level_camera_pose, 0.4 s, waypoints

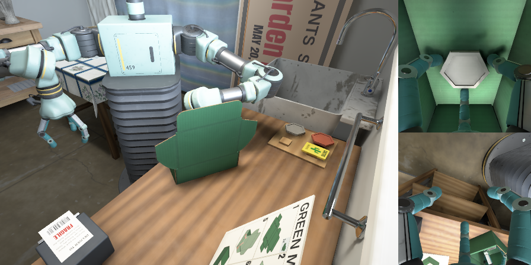R -415 444 573, 0 100 0, 71 0 70, 85, tips 0 -51 146, 44 25 147, -44 25 147. L 0 574 609, 0 100 0, 79 0 -62, 82, tips 0 50 147, 43 -24 146, -42 -24 146. Base. Camera 1362, 0 60 80, 100 0 0
R396611393500600500571500570085t500500500i500500500m500500500 L500643402500600500579500438082t500500500i500500500m500500500 B500500500

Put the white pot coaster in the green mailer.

R396611393500600500571500570086i501501500m499500500 L500644402500600500579500438090t500501500i505497500m496498500
